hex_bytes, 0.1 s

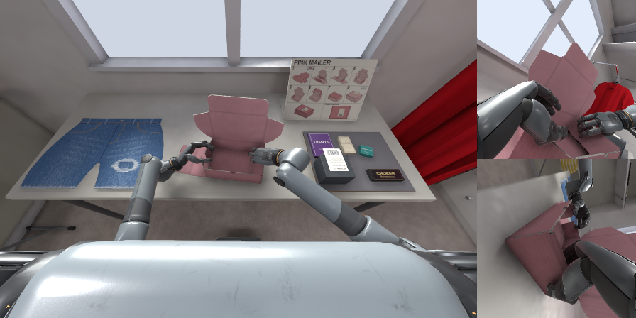R 103 618 388, 9 81 57, -99 -2 17, 31, tips 17 26 123, 26 74 124, 6 73 124, -15 70 121. L -124 576 382, 98 16 -7, -13 38 -92, 33, tips 17 -22 124, 26 -71 125, 6 -71 125, -15 -71 121. Base. Camera 668, 0 85 53, 100 0 0

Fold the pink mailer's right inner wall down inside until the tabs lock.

8047F68108007C680BBB68018118008008008008008008008027ED8008008008008008008009868017F380A800800800800800800800800800800800800
